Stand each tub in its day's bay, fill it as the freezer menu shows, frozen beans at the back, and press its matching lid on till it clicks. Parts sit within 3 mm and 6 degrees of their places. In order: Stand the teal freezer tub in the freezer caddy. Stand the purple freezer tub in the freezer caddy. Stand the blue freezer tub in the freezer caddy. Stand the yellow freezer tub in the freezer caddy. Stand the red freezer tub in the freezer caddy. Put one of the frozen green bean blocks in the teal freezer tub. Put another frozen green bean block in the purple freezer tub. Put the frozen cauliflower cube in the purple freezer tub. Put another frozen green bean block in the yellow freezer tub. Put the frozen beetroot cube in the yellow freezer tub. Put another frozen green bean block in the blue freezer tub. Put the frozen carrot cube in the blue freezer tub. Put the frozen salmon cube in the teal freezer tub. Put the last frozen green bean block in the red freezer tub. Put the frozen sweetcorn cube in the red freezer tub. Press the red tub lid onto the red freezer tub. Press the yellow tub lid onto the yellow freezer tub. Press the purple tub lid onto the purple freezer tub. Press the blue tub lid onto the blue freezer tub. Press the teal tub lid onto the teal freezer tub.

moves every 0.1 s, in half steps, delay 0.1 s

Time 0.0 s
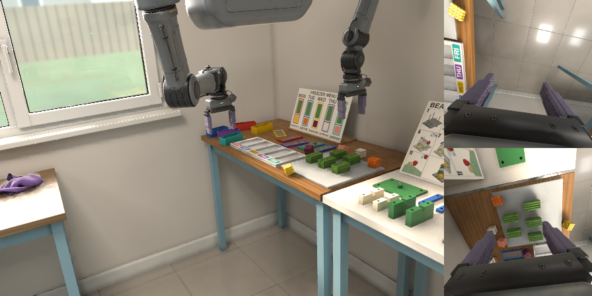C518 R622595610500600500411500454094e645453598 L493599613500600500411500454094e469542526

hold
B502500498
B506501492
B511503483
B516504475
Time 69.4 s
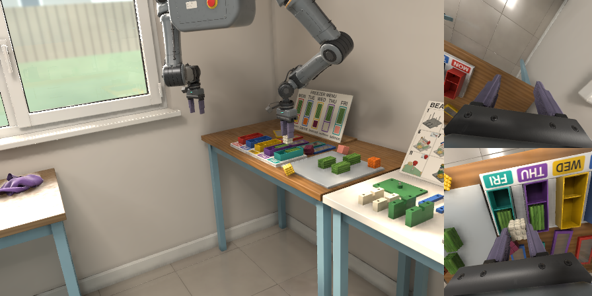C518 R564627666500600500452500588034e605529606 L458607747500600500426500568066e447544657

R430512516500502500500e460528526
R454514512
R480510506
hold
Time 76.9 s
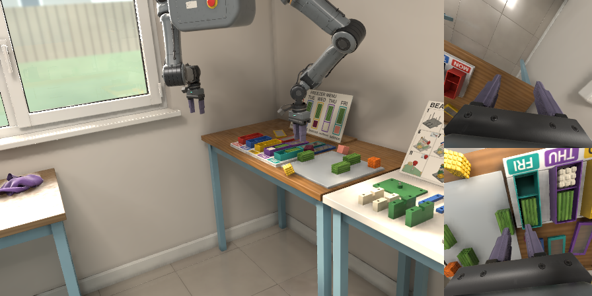C518 R580629651500600500454500589030e615518597 L458607747500600500426500568066e447543657

R516536470
R506528492
hold
hold
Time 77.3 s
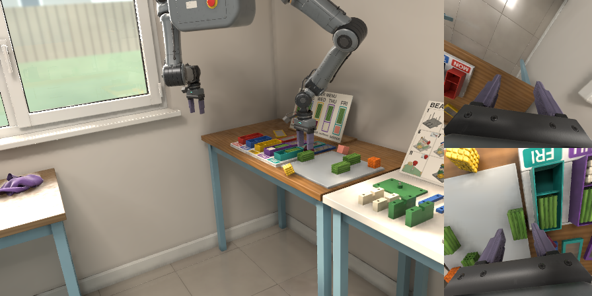C518 R583635645500600500454500589054e614516593 L458607747500600500426500568066e447543657

hold
hold
R500512500
R500526500500498502500
R498528500
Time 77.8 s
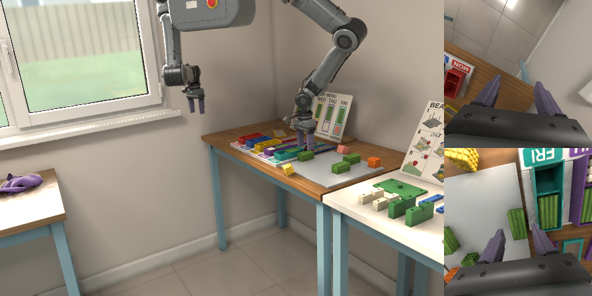C518 R584636645501600500454500589054e614517593 L458607747500600500426500568066e447543657

R500524500500500500477
R500516500
R500506500
R500502500
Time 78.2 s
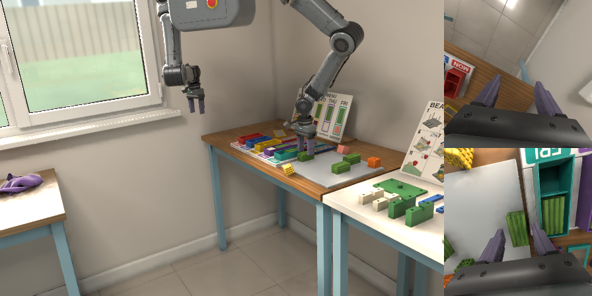C518 R583641645500600500453500588053e612520594 L458607747500600500426500568066e447543657

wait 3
R500500500500500500494
hold
hold
R500482502e510490502
R496460510
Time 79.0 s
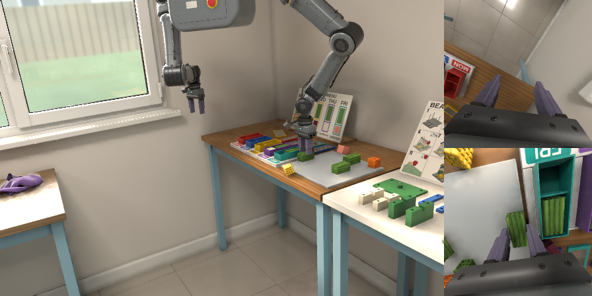C518 R583641645500600500453500588034e612520594 L458607747500600500426500568066e447543657

R482444532
R464436556
R450450578
R446474588
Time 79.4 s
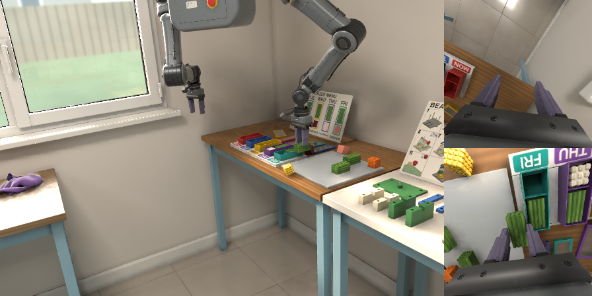C518 R579630652500600500453500588034e614518596 L458607747500600500426500568066e447543657

R441490594500502500500e464548580
R439498596e458546586
R442500594e450542584
R442500590e446534582
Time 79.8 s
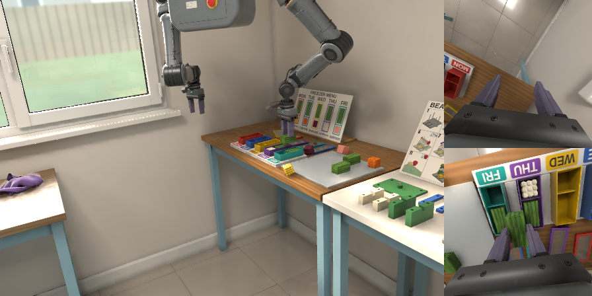C518 R567627672500600500454500589034e606528612 L458607747500600500426500568066e447543657

R448504584500502500500e448526578
R454506576e452518572
R464510556
R476514536
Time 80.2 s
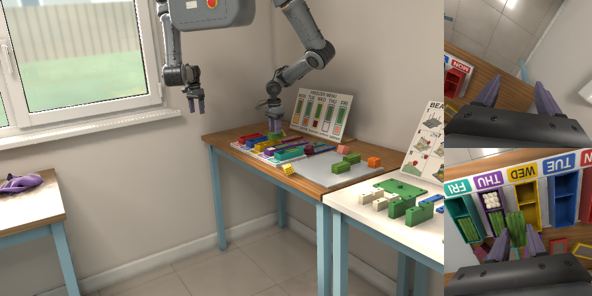C518 R555628691500600500455500589034e595534629 L458607747500600500426500568066e447543657

R490510518
hold
hold
R500500498
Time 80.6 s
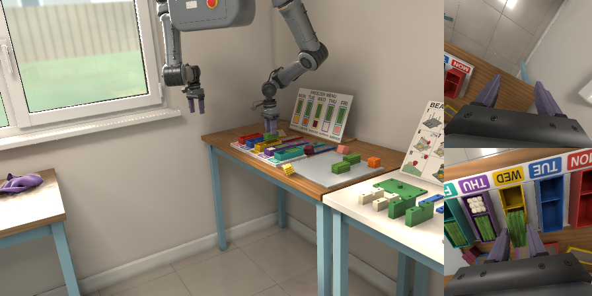C518 R551630696500600500455500589034e591535634 L458607747500600500426500568066e447543657

hold
hold
R502516500
R502530500
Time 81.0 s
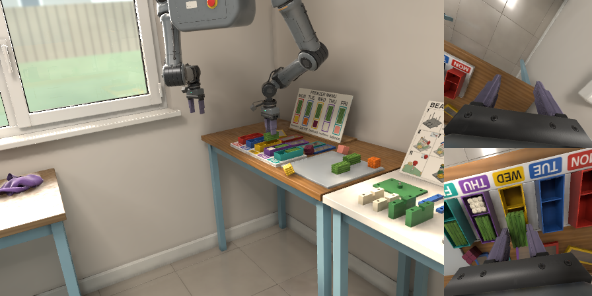C518 R551630696500600500455500589034e591535634 L458607747500600500426500568066e447543657

R500538500
R500540500500498500500
R500530500
R498516500500500500513
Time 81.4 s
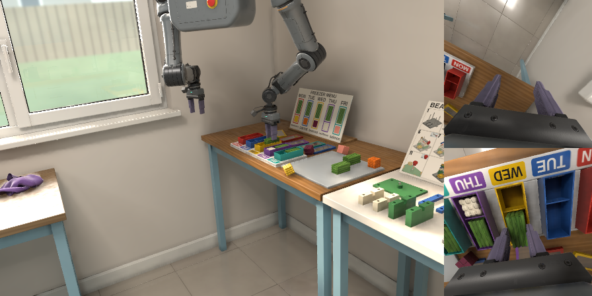C518 R552638696500600500454500589034e589536636 L458607747500600500426500568066e447543657

R500506500
hold
hold
R500500500
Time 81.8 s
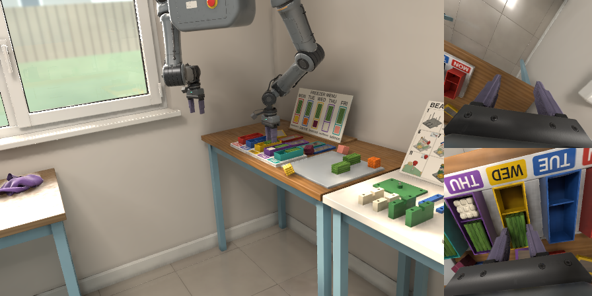C518 R551640696500600500454500589035e588536636 L458607747500600500426500568066e447543657

hold
hold
hold
R510484490502496498500
R526466478502490494500
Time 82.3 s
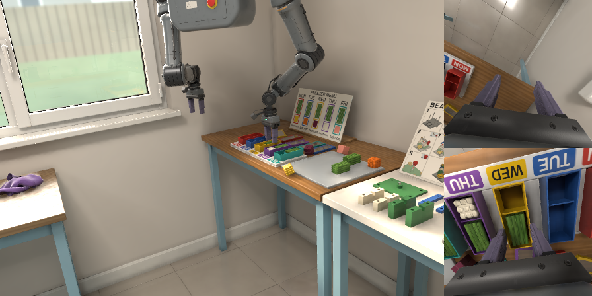C518 R551640696500600500454500589047e588536636 L458607747500600500426500568066e447543657

R558468456504478490500e562476460
R584476436506466486507e584460446
R596486423506462482500e584452438
R594496423504460480500e576448442
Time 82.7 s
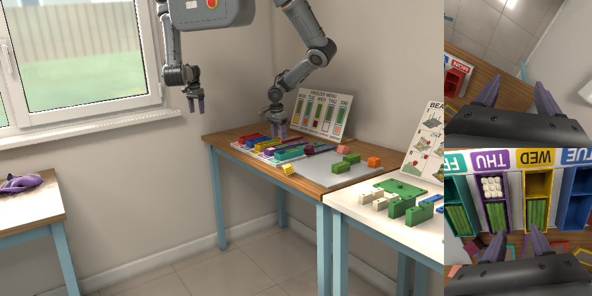C518 R563633687507600504440501580047e601531627 L458606747500600500426500568066e447543657

R590504426502462482500e564448452
R584506436502468484500e552452460
R566510452502476486500e534466474
R542516470500484490500
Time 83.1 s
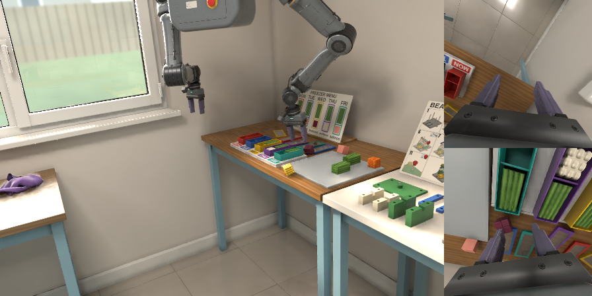C518 R584633670519598510421509561054e615519616 L458607747500600500426500568066e447543657

R520510488500492496500
R506504496
hold
hold
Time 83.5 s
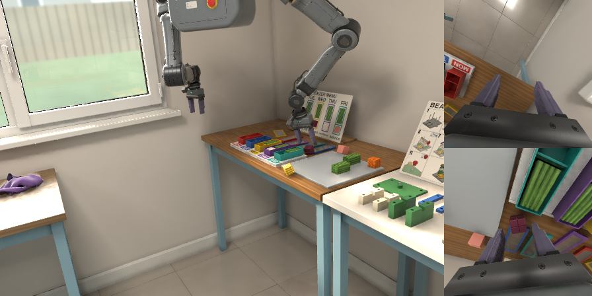C518 R590636666522597512417513554054e618517614 L458607747500600500426500568066e447543657

hold
hold
R502514504
R506528506500498500500
R506530504
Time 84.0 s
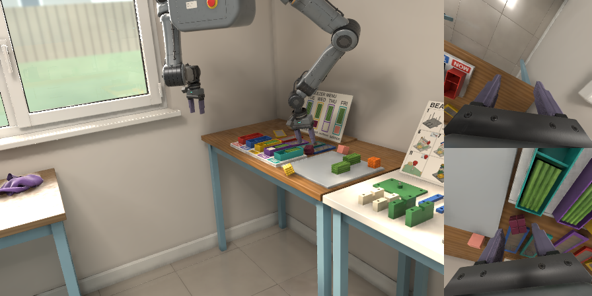C518 R590637667522597512417512554054e617518615 L458607747500600500426500568066e447543657

R506526502498500500476
R504518502
R502508502
R502502500
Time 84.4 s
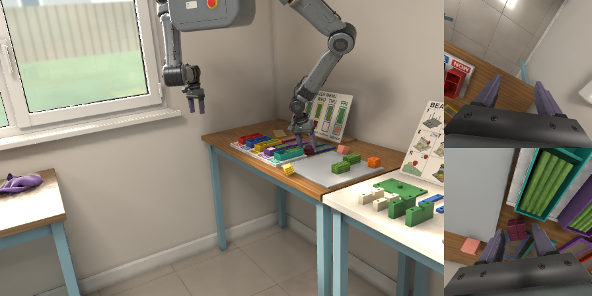C518 R591643668522597511417513554054e615520617 L458607747500600500426500568066e447544657

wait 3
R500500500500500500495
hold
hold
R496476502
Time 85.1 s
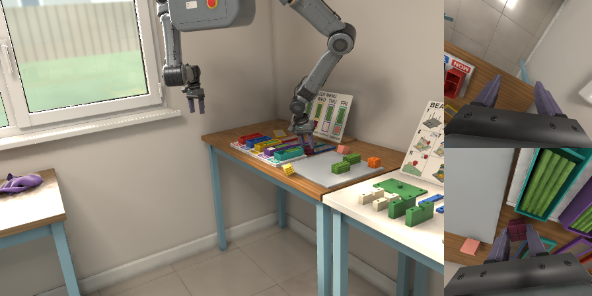C518 R591643667522597511417513554034e615520617 L458607747500600500426500568066e447544657

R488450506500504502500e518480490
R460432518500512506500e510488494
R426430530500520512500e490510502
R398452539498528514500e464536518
